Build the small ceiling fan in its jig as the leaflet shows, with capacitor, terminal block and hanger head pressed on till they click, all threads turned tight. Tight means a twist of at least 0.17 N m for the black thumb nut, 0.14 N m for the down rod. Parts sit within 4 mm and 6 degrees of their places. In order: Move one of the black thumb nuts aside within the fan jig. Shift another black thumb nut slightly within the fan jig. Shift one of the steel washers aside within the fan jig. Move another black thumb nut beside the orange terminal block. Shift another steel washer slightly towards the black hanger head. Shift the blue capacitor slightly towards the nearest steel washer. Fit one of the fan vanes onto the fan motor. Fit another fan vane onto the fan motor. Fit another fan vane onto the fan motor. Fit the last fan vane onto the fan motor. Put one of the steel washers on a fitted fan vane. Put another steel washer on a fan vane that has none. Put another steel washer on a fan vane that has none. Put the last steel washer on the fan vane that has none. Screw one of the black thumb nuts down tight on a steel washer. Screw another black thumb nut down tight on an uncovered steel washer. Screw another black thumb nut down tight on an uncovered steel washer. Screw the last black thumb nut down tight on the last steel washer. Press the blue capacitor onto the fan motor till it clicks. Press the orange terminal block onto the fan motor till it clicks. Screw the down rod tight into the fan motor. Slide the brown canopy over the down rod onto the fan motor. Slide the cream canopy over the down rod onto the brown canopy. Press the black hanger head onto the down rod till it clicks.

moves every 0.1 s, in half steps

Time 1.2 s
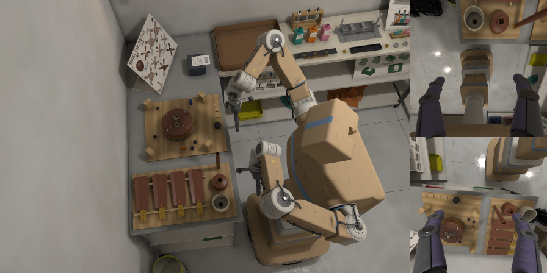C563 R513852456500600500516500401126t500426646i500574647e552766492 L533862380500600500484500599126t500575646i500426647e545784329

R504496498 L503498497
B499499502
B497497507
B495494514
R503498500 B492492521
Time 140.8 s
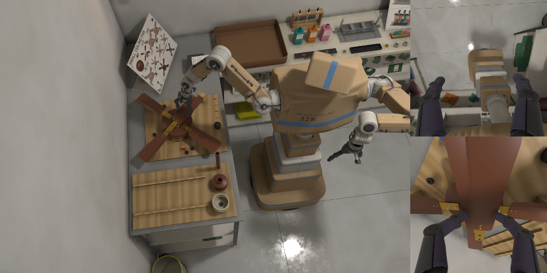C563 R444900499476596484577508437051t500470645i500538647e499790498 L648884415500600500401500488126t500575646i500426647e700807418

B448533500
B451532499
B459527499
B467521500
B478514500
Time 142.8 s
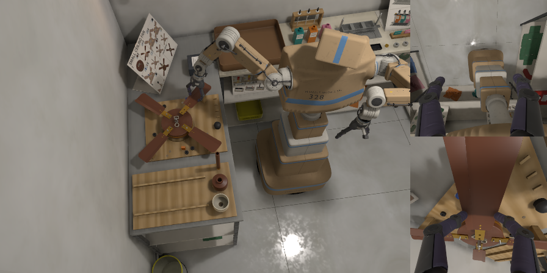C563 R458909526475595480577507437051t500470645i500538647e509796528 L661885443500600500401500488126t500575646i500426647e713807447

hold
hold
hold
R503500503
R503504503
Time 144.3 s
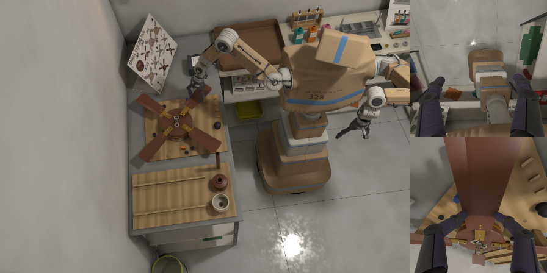C563 R458912526476595481578507437051t500470645i500538647e507799529 L661885443500600500401500488126t500575646i500426647e713807447

R502506501
R500506503
R502506504
hold
R502498501
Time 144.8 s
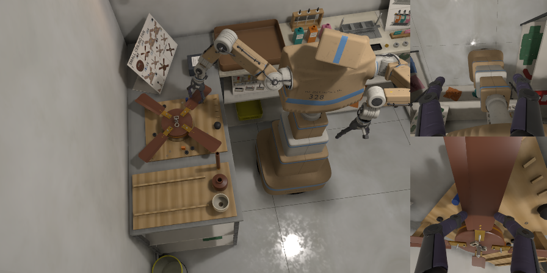C563 R458915526476595481578507437051t500470645i500538647e506801529 L661885443500600500401500488126t500575646i500426647e713807447

hold
hold
R503498503t500512497
R503500503t500505499i500487498
R502498501t500491501i500501500
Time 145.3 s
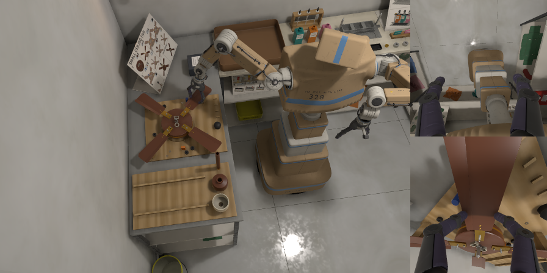C563 R458915526476595481578507437051t500470646i500537646e506801529 L661885443500600500401500488126t500575646i500426647e713807447

R502496501t500481501i500510500
R500494503t500480500i500514500
R502492501t500484499i500511500
R503480503t500495500i500504500
R503468503t500501500i500501500
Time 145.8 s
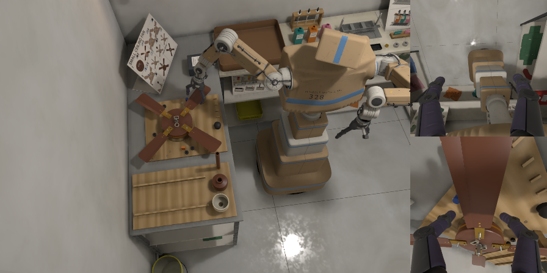C563 R458912526476595481577507437084t500448646i500549647e507800529 L661885443500600500401500488126t500575646i500426647e713807447

R502462501
R502466501
R500476503
R502490501
hold
hold
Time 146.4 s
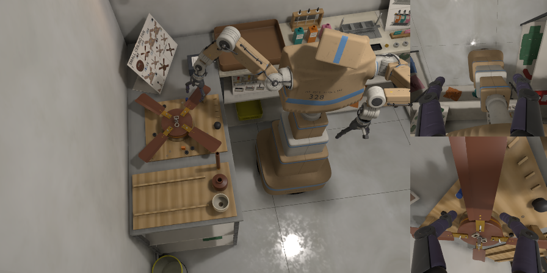C563 R458907526476595481578507437082t500450646i500549647e509795528 L661885443500600500401500488126t500575646i500426647e713807447

Rt500499500i500502500
Rt500493501i500508501
Rt500486502i500516501
Rt500479500i500521500
Ri500517499
Rt500491499
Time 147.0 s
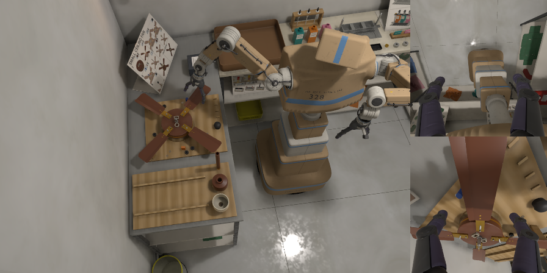C563 R458907526476595481578507437126t500429647i500571647e509795528 L661885443500600500401500488126t500575646i500426647e713807447

Rt500495499
Rt500498500
hold
R499488504500494500500t500513500i500488500
R495470506501484498500
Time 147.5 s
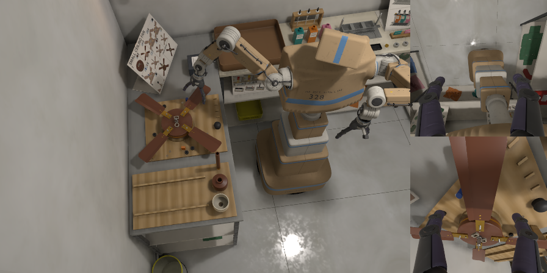C563 R458906526476595480578507438126t500429647i500571647e510795528 L661885443500600500401500488126t500575646i500426647e713807447

R485458508504462495500t500510499i500490499
R471454512508432494500t500507499i500490499
R460462515512410492500t500506500i500489500
R456470517517396493500t500506500i500488500
R454478516518388497500t500506500i500488499
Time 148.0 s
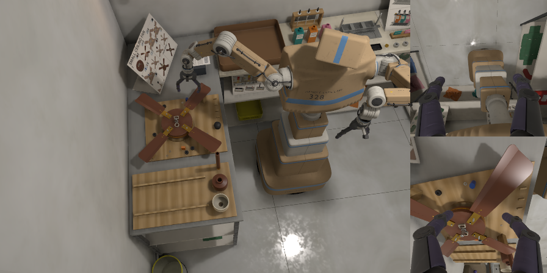C563 R450897530495598480600505500092t500444646i500552647e504799522 L661885443500600500401500488126t500575646i500426647e713807447

R454482516520386501500t500507500i500488495e466546478
R457486516519392506500t500507500i500488489e476534482
R461488514516396509500t500508500i500487486e479528479
R467492514513410509500t500508496i500489489e483524480
R475496510509434508500t500508492i500490494e489516488
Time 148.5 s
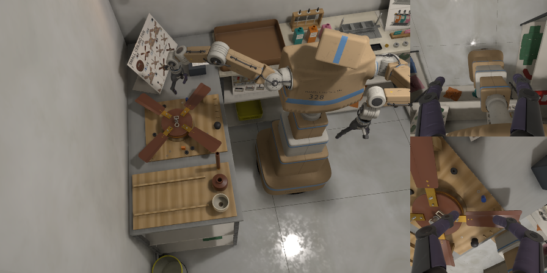C563 R439894534503600497556501583058t500456645i500531632e497808517 L661885443500600500401500488126t500575646i500426647e714807447

R486498507505458507500t500508489i500491498
R496496505502482504500t500512488i500495500
Rt500510492i500495500
R502496504t500508496i500495500
Rt500505499i500496500
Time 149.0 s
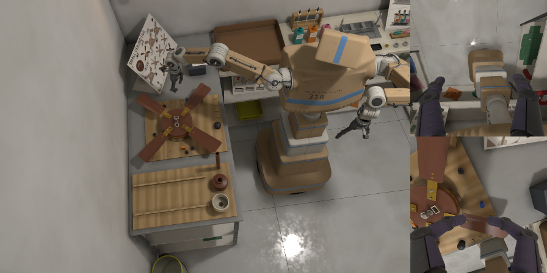C563 R437894534500600499539500592033t500471631i500521631e497809516 L661885443500600500401500488126t500575646i500426647e714807447

Rt500505499
Rt500507500
R502504501t500505499i500498499e498510499 L503506503e496508499
R503520503t500501500i500499500e498526499 L503520503e497522497
R503536500t500500499i500497499e497540497 L503536503e497536497
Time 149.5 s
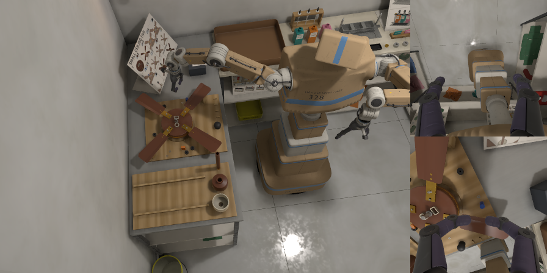C563 R436896534500600500539500592023t500479630i500518630e496811516 L661887443500600500401500488126t500575646i500426647e714809446

R503546500t500503498i500493497e497548497 L502548501e495546496
R502544501t500501500i500500499e498548499 L500546503e495546496
R503538503t500501501i500503501e498546499 L500540503e497540497
R503534503e500544497 L503534503e497538497
R503532503e500542497 L503532503e497536500
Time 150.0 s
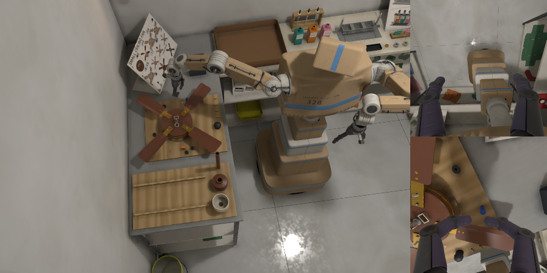C563 R436908534500600500539500592021t500480630i500518630e496823516 L661899443500600500401500488126t500575646i500426647e714821445

R503522503e501536498 L503522503e497528503
R502508501
hold
hold
hold
